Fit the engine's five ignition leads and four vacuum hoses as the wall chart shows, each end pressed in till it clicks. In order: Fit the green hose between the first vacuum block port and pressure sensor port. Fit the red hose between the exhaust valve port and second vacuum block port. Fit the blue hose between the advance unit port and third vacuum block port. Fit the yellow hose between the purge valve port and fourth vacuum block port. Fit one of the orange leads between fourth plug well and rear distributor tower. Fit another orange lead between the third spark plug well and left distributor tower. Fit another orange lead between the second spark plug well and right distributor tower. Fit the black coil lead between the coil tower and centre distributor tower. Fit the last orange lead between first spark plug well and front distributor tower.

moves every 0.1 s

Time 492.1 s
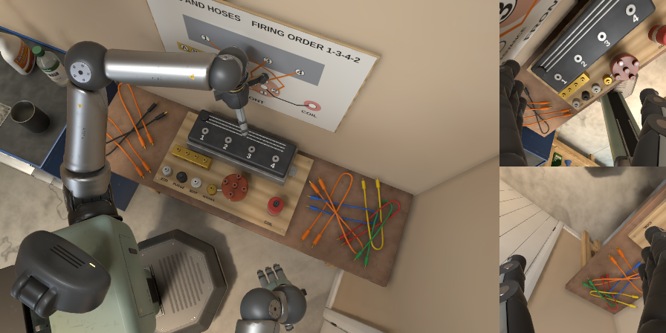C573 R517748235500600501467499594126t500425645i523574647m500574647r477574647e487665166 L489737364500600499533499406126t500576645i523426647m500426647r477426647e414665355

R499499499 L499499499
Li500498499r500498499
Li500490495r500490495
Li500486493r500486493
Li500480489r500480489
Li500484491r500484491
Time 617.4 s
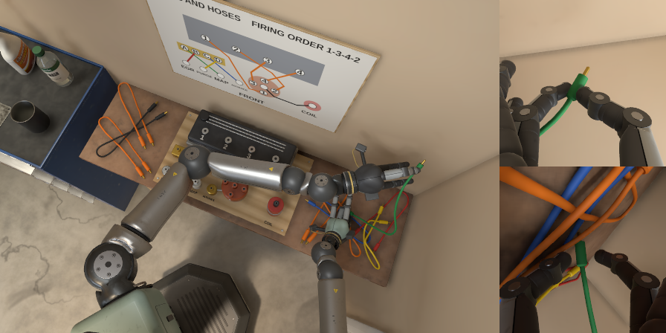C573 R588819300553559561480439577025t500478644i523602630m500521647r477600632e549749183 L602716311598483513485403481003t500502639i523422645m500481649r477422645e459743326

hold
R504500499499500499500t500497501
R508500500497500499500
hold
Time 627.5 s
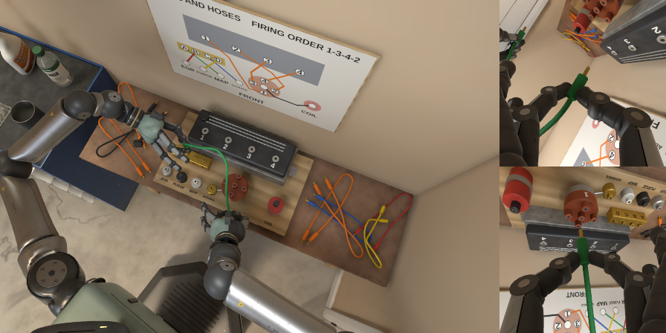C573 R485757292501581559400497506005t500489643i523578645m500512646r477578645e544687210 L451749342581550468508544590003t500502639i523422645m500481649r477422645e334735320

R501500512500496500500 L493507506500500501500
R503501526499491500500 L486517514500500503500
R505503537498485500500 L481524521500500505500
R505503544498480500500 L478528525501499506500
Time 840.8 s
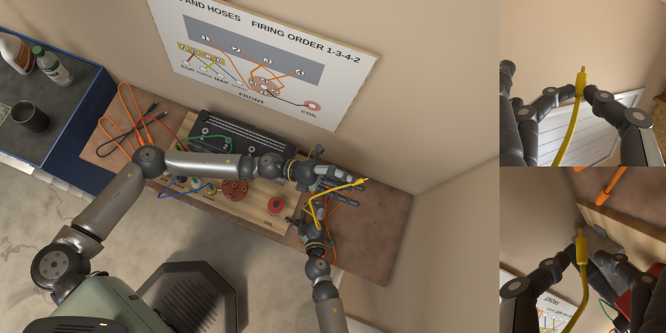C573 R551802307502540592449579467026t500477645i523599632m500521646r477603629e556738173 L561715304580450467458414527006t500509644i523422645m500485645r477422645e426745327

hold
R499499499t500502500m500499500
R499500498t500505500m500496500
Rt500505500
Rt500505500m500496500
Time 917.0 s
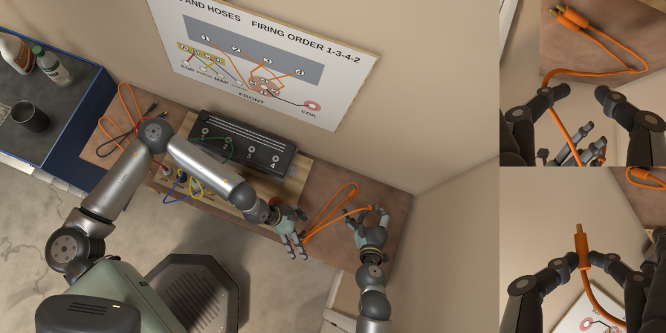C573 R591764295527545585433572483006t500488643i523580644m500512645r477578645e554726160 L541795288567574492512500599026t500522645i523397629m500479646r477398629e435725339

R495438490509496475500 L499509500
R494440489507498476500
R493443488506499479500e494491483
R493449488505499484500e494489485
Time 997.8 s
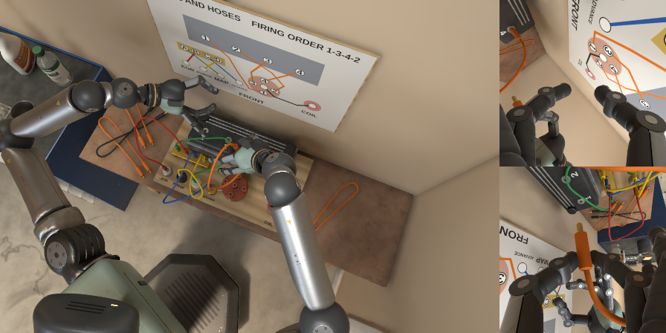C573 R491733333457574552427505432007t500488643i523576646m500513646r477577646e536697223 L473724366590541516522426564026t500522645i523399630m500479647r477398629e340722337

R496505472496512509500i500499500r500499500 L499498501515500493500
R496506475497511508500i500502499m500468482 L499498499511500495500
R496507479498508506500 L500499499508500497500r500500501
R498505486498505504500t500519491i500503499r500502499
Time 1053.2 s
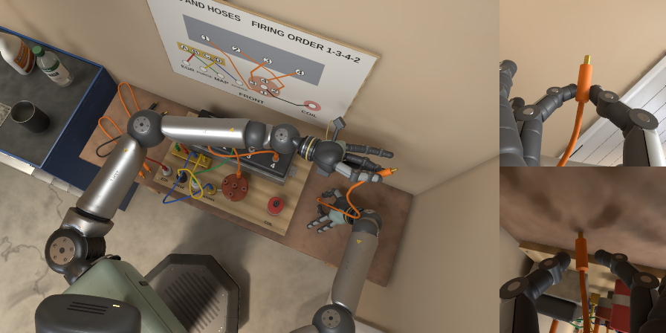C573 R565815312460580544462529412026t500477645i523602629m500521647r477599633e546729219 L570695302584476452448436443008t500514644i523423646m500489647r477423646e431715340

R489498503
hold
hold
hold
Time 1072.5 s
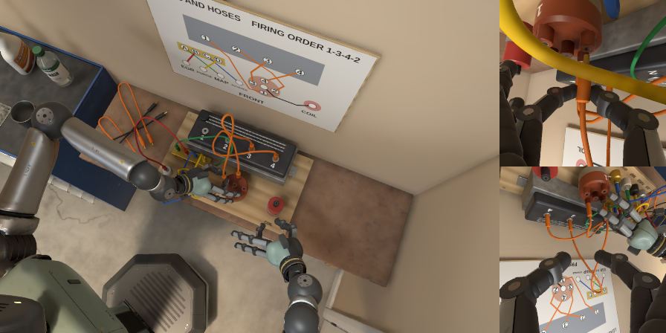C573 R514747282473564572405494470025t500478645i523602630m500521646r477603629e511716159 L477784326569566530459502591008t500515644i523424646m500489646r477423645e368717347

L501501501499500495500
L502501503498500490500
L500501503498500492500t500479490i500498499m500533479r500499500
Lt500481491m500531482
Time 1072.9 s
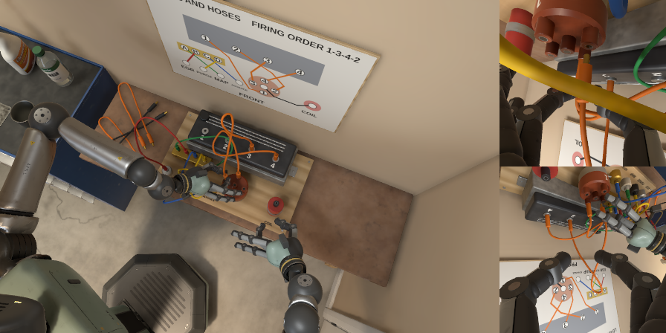C573 R514747282473564572405494470025t500478645i523602630m500521646r477603629e511716159 L478785327575560529459508591007t500514644i523423645m500489646r477423645e364721349

Li500499500
hold
hold
hold
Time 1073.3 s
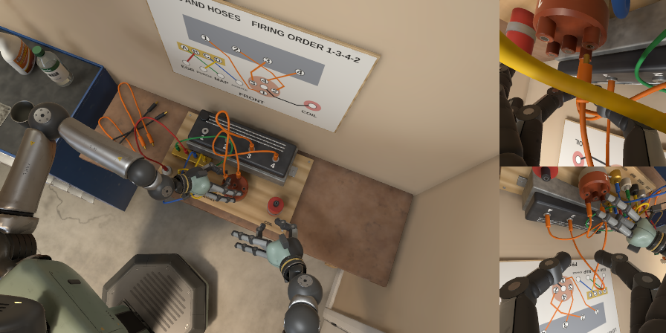C573 R514747282473564572405494470025t500478645i523602630m500521646r477603629e511716159 L478785326575560528459508591008t500515644i523422645m500489646r477422645e363721349

L498500501
L498502501
L499504500
L499505499
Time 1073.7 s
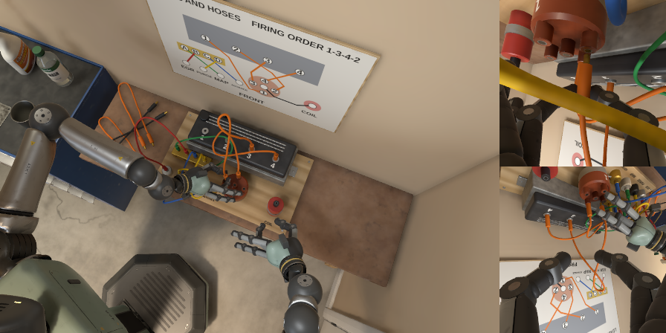C573 R514747282473564572405494470025t500478645i523602630m500521646r477603629e511716159 L478786327575560529459508591008t500514644i523423645m500489646r477422645e363722349

L499505499
L498507499t500479490m500533479
L498507500t500475487m500538474
Lt500471484m500543468
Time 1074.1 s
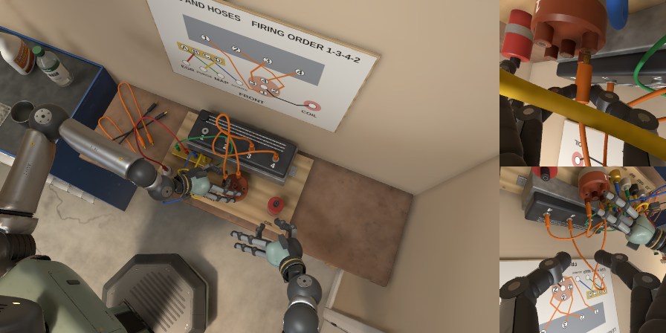C573 R514747281473564572405494470025t500478645i523602630m500521646r477603629e511716159 L478786327575559529459508591007t500514644i523423645m500489646r477422645e363723349

Lt500468480m500547461
Lt500465477m500550455
Lt500463474m500552448
L498509499
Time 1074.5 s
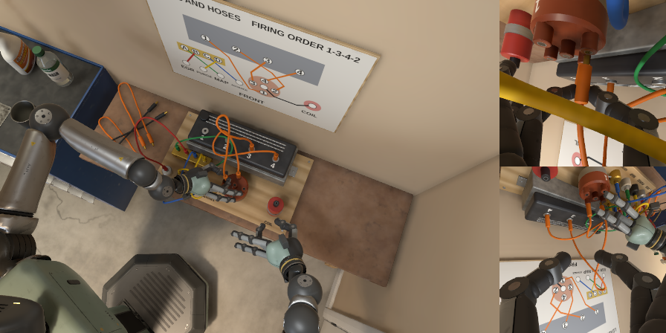C573 R514747281473564572405494470025t500478645i523602630m500521646r477603629e511716159 L479786327575559529459508591005t500512643i523423645m500489645r477422645e363723349

L498511499t500464476m500553448
L497511499
L497511500t500464474m500553450
hold
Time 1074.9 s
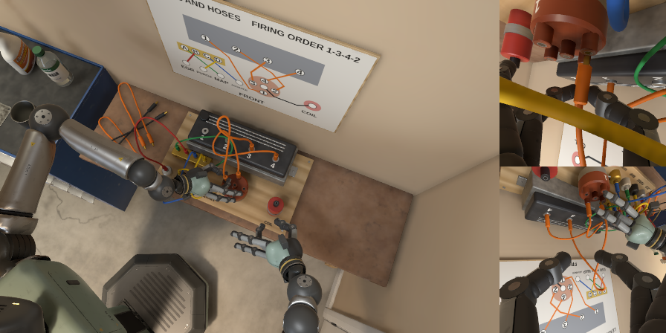C573 R514747281473564572405494470025t500478645i523602630m500521646r477603629e511716159 L479787327576559529459508591005t500511642i523423645m500489646r477422645e363724349

hold
hold
L498503500e503495499
L498496500e503492499
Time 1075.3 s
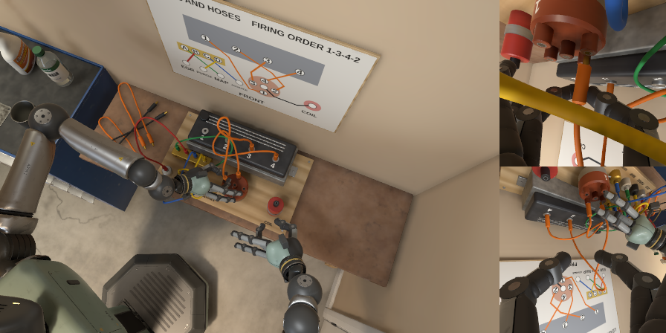C573 R514747282473564572405494470025t500478645i523602630m500521646r477603629e511716159 L478786327575560529459508591004t500510641i523423645m500489646r477422645e363723349

L499493500
L499492499t500467479m500552453r500501500
L498494499t500472483i500503501m500548461r500503501
L498497499t500476488i500505502m500542470r500505502
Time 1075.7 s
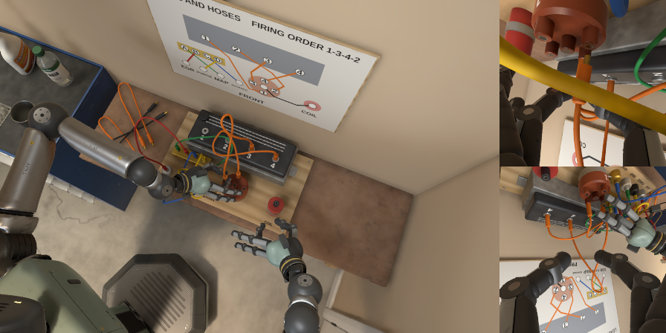C573 R514747282473564572405494470025t500478645i523602630m500521646r477603629e511716159 L478785327575560528459508591004t500511641i523424646m500489646r477424646e363721349

Lt500481491i500505502m500536477r500506502
L499499500t500484494i500503501m500531483r500503501
Lt500483493i500499499m500530483r500499499
hold
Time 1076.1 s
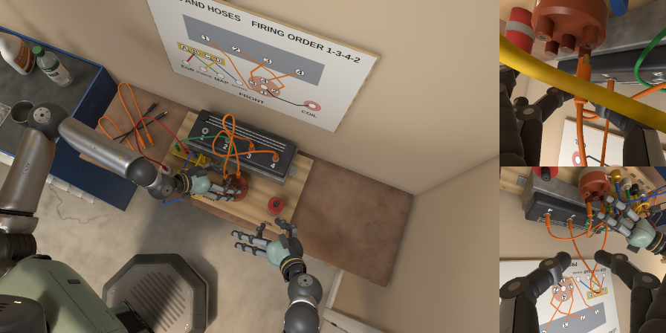C573 R514747282473564572405494470025t500478645i523602630m500521646r477603629e511716159 L479784327575560528459508591006t500512643i523427647m500489646r477427647e363721349

L499499499499500505500t500482491i500496498r500496498
L499499498497500513500
L499498497497500513500t500480490i500497499m500533480r500497499
L498499498498500507500
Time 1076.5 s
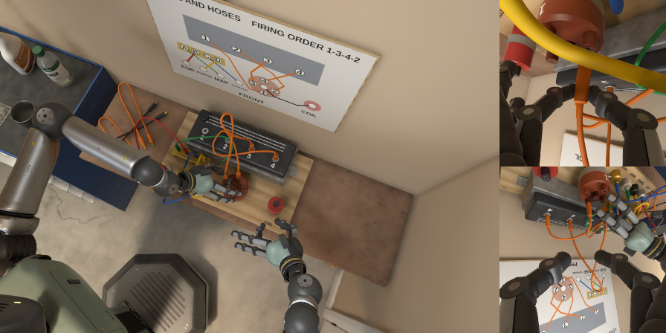C573 R514747282473564572405494470025t500478645i523602630m500521646r477603629e511716159 L478785326565571526458505591006t500512643i523423645m500489646r477423645e369716347

Li500499500m500532481r500499500
Lt500482491m500530483
hold
L499499500
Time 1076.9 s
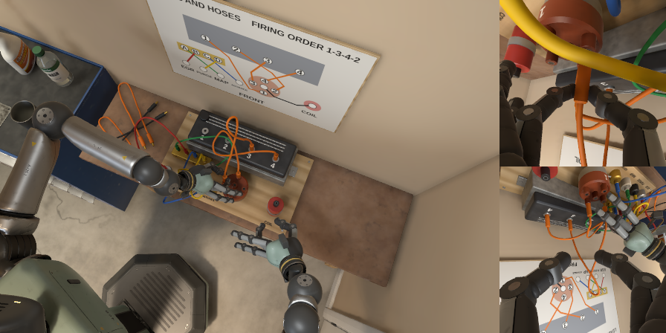C573 R514747282473564572405494470025t500478645i523602630m500521646r477603629e511716159 L478785326565572526458505591006t500512643i523423645m500489647r477423645e369716347

hold
L499500499
L499502499
L498504499
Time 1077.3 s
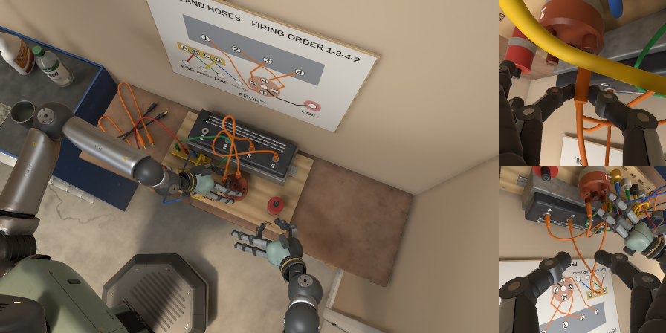C573 R514747282473564572405494470025t500478645i523602630m500521646r477603629e511716159 L478785326565572526458505591006t500512643i523423645m500489647r477423645e370716347

L498505500
L498506500
L498506500
L498506500t500478488m500536478r500499500
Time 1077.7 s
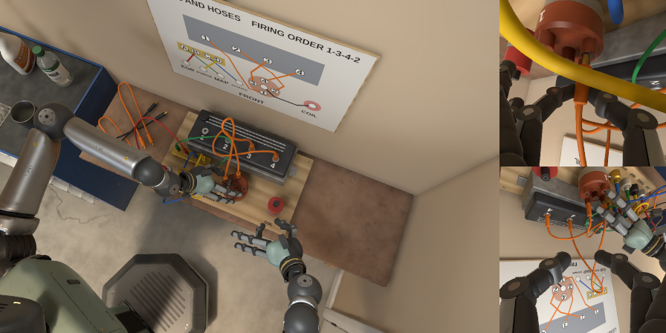C573 R514747281473564572405494470025t500478645i523602630m500521646r477603629e511716159 L478787326565571526458505591006t500512643i523423645m500488646r477423645e369717347

Lt500474485m500541472
Lt500471482m500545466
Lt500468478m500549459
Lt500464473m500553449
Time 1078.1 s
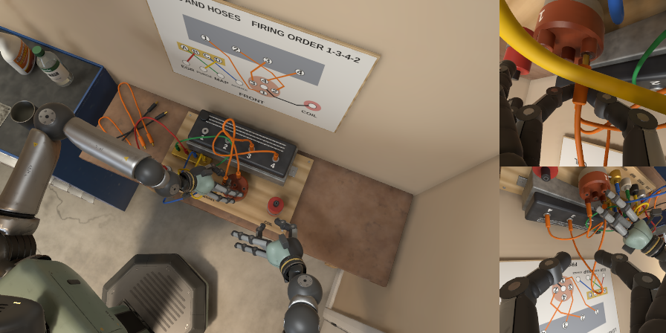C573 R514747282473564572405494470025t500478645i523602630m500521646r477603629e511716159 L478787326565571526458505591004t500510642i523423645m500488646r477422645e370718347

L497508500t500465474
L497510500t500466475
L498509500t500471479m500545454
Lt500473481
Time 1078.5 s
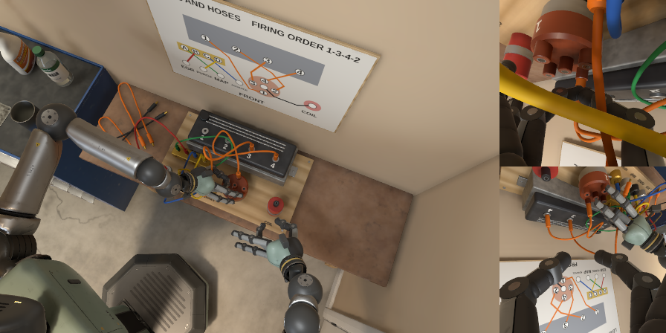C573 R514747282473564572405494470025t500478645i523602630m500521646r477603629e511716159 L478790326565572526458505591000t500504638i523423645m500495644r477422645e370719347

Lt500511507i500475484m500496503r500476484
L498498499t500508507m500500503
Lt500506506
Lt500501503m500503501r500491493
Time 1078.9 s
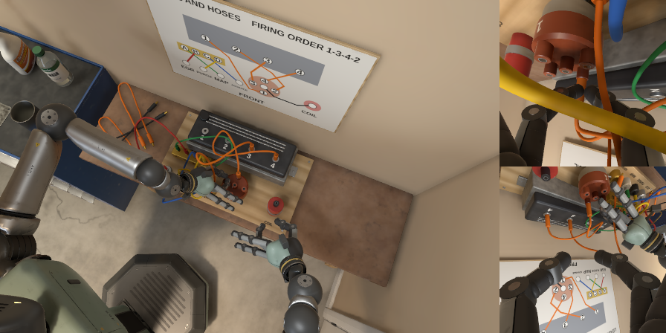C573 R514747282473564572405494470025t500478645i523602630m500521646r477603629e511716159 L478790326565572526458505591000t500511645i523399631m500494647r477400631e370719347

Lt500497501m500505500
Lt500495500m500506500
Lt500495500
Lt500494500
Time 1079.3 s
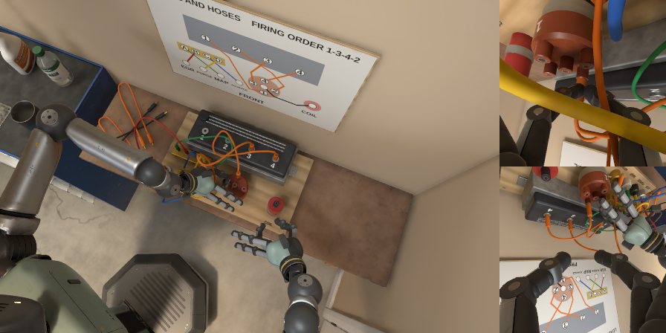C573 R514747282473564572405494470025t500478645i523602630m500521646r477603629e511716159 L478790326565572526458505591000t500509646i523398630m500495649r477397629e370719347

Lt500493499
Lt500493497m500510495
Lt500477486i500503503m500535476r500503502
Lt500464473i500506505m500551452r500506505
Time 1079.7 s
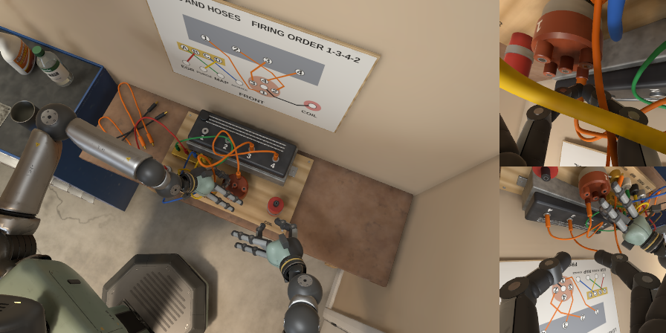C573 R514747282473564572405494470025t500478645i523602630m500521646r477603629e511716159 L478790326565572526458505591000t500507645i523399630m500496648r477399630e370719347

Lt500459465m500555437r500506505
Lt500461467i500506505r500506505
Li500506505m500555438r500506505
Lt500463469i500507505r500507505
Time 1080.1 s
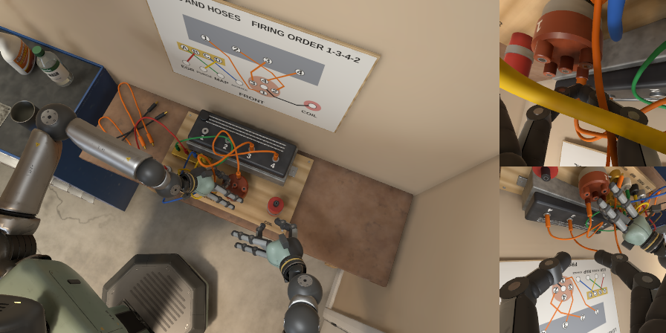C573 R514747282473564572405494470025t500478645i523602630m500521646r477603629e511716159 L478790326565572526458505591000t500504643i523406636m500495648r477406636e370719347

Lr500507505
Lr500507504
Li500504503r500507504
Li500505503
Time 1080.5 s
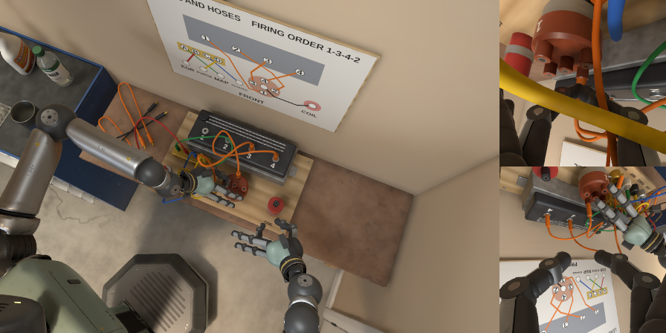C573 R514747282473564572405494470025t500478645i523602630m500521646r477603629e511716159 L478790326565572526458505591000t500504643i523411640m500495648r477414641e370719347

Lr500506503
Li500501500r500505503
Li500501500r500505502
Li500502501
Li500504502
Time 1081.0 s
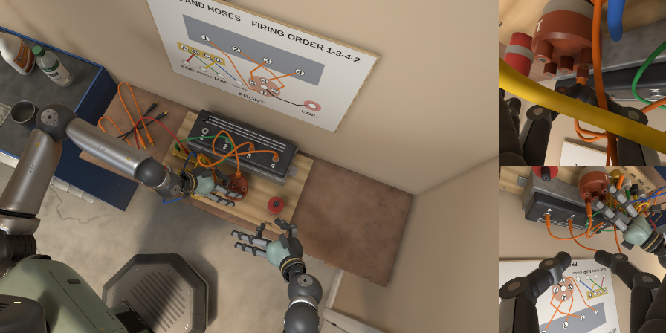C573 R514747282473564572405494470025t500478645i523602630m500521646r477603629e511716159 L478790326565572526458505591000t500504643i523416642m500495648r477421644e370719347

Li500504502r500502501
hold
Li500503501
Li500503501
hold
Li500502501
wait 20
Lt500465472i500498499m500554442r500499499
Lt500480486i500490495m500538468r500490495
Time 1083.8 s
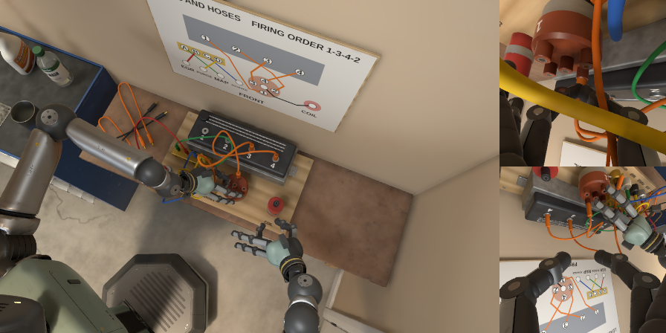C573 R514747282473564572405494470025t500478645i523602630m500521646r477603629e511716159 L478790326565572526458505591000t500504643i523422645m500495648r477423645e370719347

Lt500505499i500482490m500505493r500483490
Lt500518501i500482488m500485498r500478486
Lt500517502i500484488m500484500
Lt500514502r500490492
